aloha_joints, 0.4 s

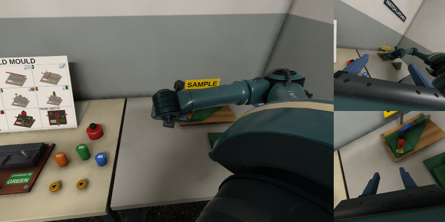R joints 54 73 -67 133 -143 102 109, 394 -386 968, 37 -52 -77, -82 -57 0, 55. L joints 34 44 -22 124 -68 51 -21, 396 58 1182, 13 -99 -7, -96 -15 24, 110. Torso joints 428. Base. Camera 91 -59 1366, 55 -54 -64, -70 -72 0
[0.600, 0.770, -0.383, 2.170, -1.194, 0.881, -0.363, 1.00, 0.936, 1.277, -1.176, 2.314, -2.493, 1.787, 1.908, 0.50, 0.428, 0.000, 0.000, 0.000]

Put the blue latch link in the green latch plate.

[0.600, 0.770, -0.383, 2.171, -1.195, 0.881, -0.362, 1.00, 0.886, 1.528, -1.133, 2.252, -2.401, 1.604, 1.908, 0.87, 0.428, 0.000, 0.000, 0.000]
